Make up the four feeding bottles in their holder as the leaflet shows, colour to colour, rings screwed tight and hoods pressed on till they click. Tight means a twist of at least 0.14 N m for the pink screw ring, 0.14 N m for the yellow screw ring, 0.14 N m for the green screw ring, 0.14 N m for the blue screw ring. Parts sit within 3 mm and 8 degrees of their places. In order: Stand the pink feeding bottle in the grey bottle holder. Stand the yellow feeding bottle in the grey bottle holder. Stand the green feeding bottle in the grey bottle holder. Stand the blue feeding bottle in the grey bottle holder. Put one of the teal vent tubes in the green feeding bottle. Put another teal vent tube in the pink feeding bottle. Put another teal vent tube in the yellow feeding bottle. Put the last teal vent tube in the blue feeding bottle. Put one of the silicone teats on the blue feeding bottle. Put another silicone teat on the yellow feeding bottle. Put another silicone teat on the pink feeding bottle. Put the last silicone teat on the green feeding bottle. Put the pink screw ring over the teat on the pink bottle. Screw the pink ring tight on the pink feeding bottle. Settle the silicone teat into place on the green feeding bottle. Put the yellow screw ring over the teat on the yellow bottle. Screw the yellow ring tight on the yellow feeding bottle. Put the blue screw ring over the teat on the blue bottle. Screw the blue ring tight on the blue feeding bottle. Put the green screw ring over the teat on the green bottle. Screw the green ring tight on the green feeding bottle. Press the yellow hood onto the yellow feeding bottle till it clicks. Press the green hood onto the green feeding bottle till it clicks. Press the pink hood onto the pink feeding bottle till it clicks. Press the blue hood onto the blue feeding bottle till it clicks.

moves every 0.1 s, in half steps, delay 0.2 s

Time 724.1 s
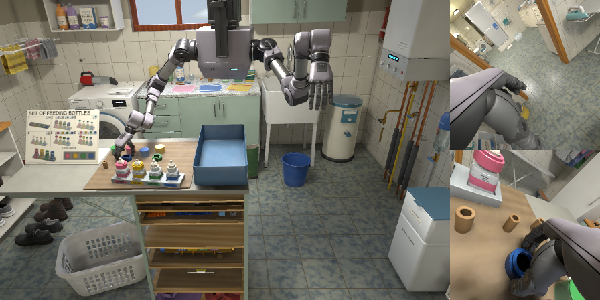C528 R359709626499600500429500430054t515511625i524581625m505581626r489540566l473538560e393636720 L578598518500600500519500598096t515512623i526395624m505394625r484394622l460398603e580615588

Rt500506499i500497499m500496498r500500499l500500499
Rt501515498i499492499m500492498r500500497l500500497
Rt501523496i499490498m500489497
R500498500i499490499m500490498r500500497
R500486500t502523496i499488499m500488498r500500497l500500498
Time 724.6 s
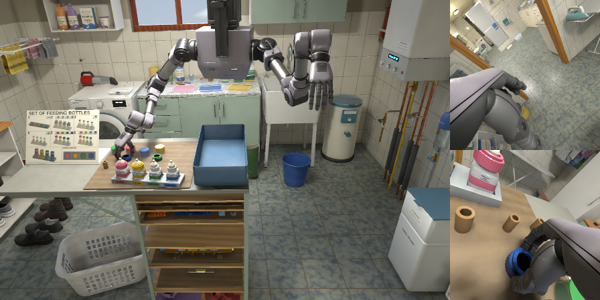C528 R359709626499600500429499430048t515514624i523577625m505577625r489540563l473538557e393637720 L578598518500600500519500598096t515512623i526395624m505394625r484394622l460398603e580615588

R500472500t502522496m500488497l500500498
R500464500r500500497l500500498
R500466500i499489498l500500498
R498478499r500501497l500501498
hold
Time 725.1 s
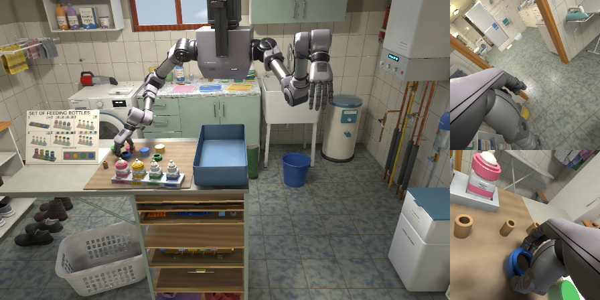C528 R359702626499600500428499430048t515514624i523577626m505577625r489540559l473538554e386629721 L578598518500600500519500598096t515512623i526395624m505394625r484394622l460398603e580615588

Rr500501498l500501498
hold
B499500501
Rt503523496r500501499l500501499 B493497509
B480492525
B466485543
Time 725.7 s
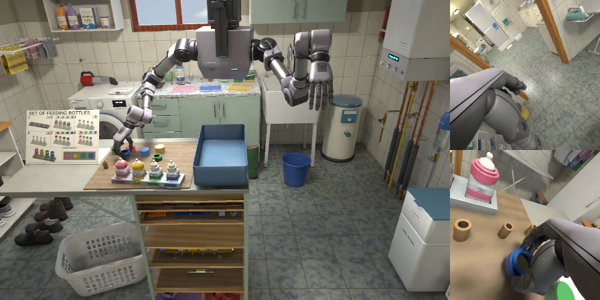C528 R359701625499600500429499430048t515514624i523577625m505577625r488541557l473539552e385628721 L579598518500600500518500598096t515512623i526395624m505394625r484394622l460398603e580615590

B456480557
B450477565
B447476568
R500500503 B449477565
B456481557
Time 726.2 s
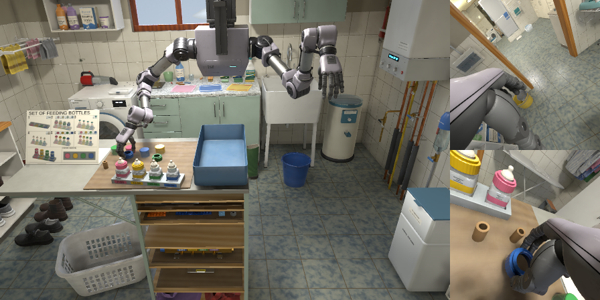C528 R365701622499600500442499418048t515514624i523577625m505577625r488542556l472540551e373628720 L602598556500600500500500600096t515512623i526395624m505394625r484394622l460398603e591615631

B468486542
B482492524
hold
hold
hold
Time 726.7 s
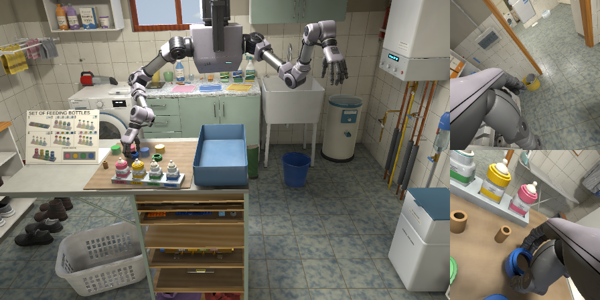C528 R372701620499600500456500410048t515514624i523577625m505577625r488542556l472540551e365628719 L615599592500600500485500599096t515512623i526395624m505394625r484394622l460398603e593615659

hold
hold
R504478495500496500500
R515458486500490500500
R541448461500472500500
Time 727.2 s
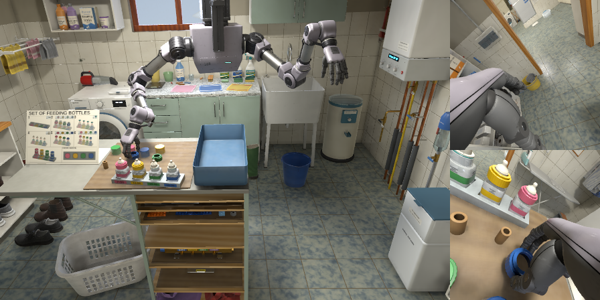C528 R372701620500600500456500410048t515514624i523577625m505577625r488542556l472540551e363626718 L615598591500600500485500599096t515512623i526395624m505394625r484394622l460398603e593615658

R572452438500454500500
R590456419500442500500
R596460416501438498500
R596460416500438500500
R594460415500436500500
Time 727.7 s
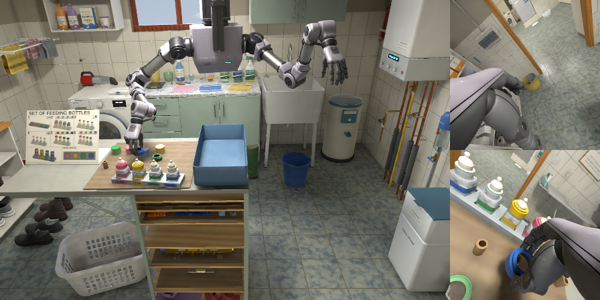C528 R390688604500600500495500400048t515514624i523577625m505577625r488542556l472540551e369635708 L615598591500600500485500599096t515512623i526395624m505394625r484394622l460398603e593615658

R593462416500438500500
R593462416500438500500
R596462416500436500500
R594460415500436500500
R593460416500438500500
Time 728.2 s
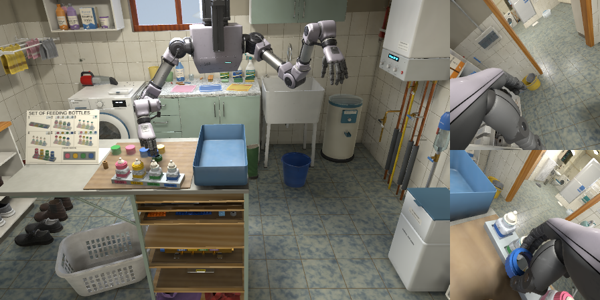C528 R412679584500600500545500410048t515514624i523577625m505577625r488542556l472540551e394651679 L615598591500600500485500599096t515512623i526395624m505394625r484394622l460398603e593615658

R588470422500442500500
R560506449500460500500
R528544477499480502500
R505562497
R501554498
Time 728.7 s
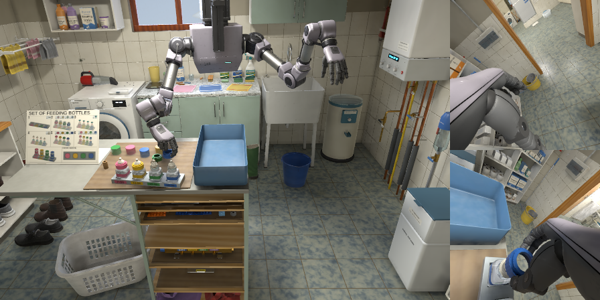C528 R433676566500600500581500441048t515514624i523577625m505577625r488542556l472540551e415648656 L615598591500600500485500599096t515512623i526395624m505394625r484394622l460398603e593615658

R498530499
hold
hold
R499500502
R499502502
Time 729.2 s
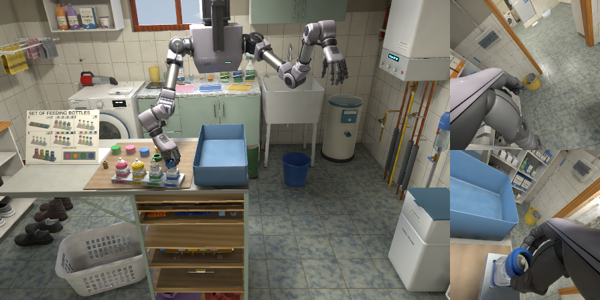C528 R433684566500600500581500441048t515514624i523577625m505577625r488542556l472540551e416649657 L615598591500600500485500599096t515512623i526395624m505394625r484394622l460398603e593615658

R500510500
R501518498
R503524500
R502522501
R500514500
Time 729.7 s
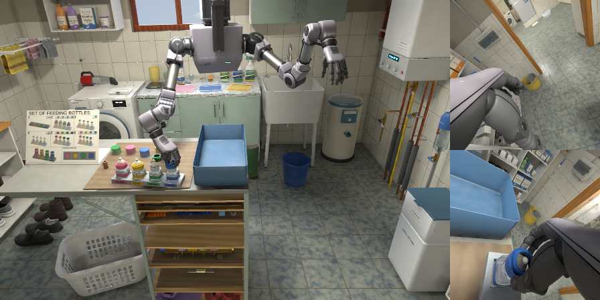C528 R433687566500600500581500441048t515514624i523577625m505577625r488542556l472540551e417650657 L615598591500600500485500599096t515512623i526395624m505394625r484394622l460398603e593615658

R500506500
hold
hold
R500502500501518498500t501523496m500490498r500501500
R500502500501538498500
R500504500500568500500
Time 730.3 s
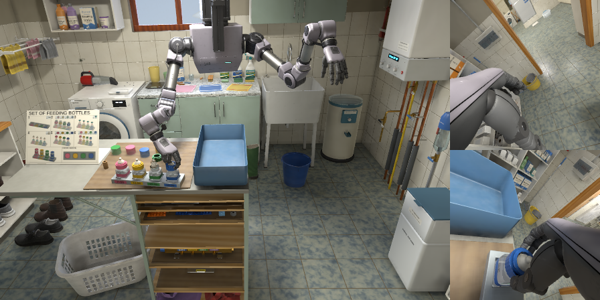C528 R433688566500600500580500440048t516514624i523577625m505577625r488542556l472540551e417651658 L615598591500600500485500599096t515512623i526395624m505394625r484394622l460398603e593615658

R498504499499592502500
R500504500499604502500
R498504499500606500500
R498502499502608501500
R498502499500608503500
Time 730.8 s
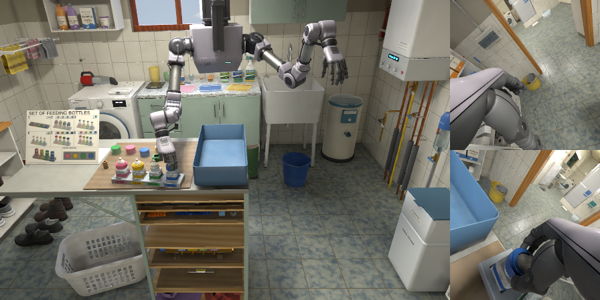C528 R433689565501600500520500402048t515514624i523577625m505577625r488543556l472540551e431658668 L615598591500600500485500599096t515512623i526395624m505394625r484394622l460398603e593615658

R498504499500606503500
R498504499500608503500
R498502499500610503500
R498502499500610503500
R497502500502610501500
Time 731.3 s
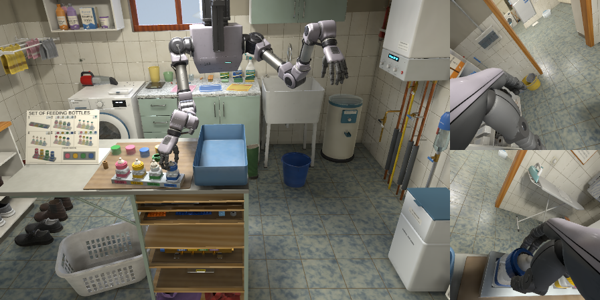C528 R433689565501600500431501428048t515514624i523577625m505577625r488543556l472540551e449653662 L615598591500600500485500599096t515512623i526395624m505394625r484394622l460398603e593615658

R497502500502610501500t504523496m500489498
R497502500502608501500
R497502500502604501500t503517498i500492499m500492499
R496500502502580501500t501506500i500497500m500497500
R497500503502554501500t499500500i500501500m500501500
